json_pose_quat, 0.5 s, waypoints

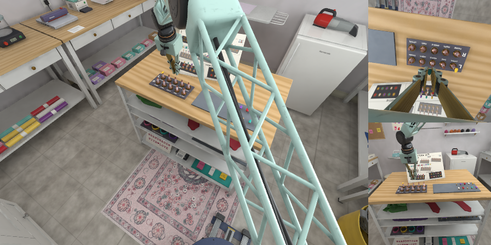R 789 754 118, 23 -1 -97, 0 100 -1, 11. Camera 44 248 778, 52 31 -80, 51 -86 0
{"arm": {"position": [0.789, 0.754, 0.118], "rotation": [0.114, 0.000, 0.993, -0.007], "gripper": 0.011}}

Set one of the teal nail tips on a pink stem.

{"arm": {"position": [0.789, 0.812, 0.096], "rotation": [0.121, -0.005, 0.993, 0.000], "gripper": 0.000}}
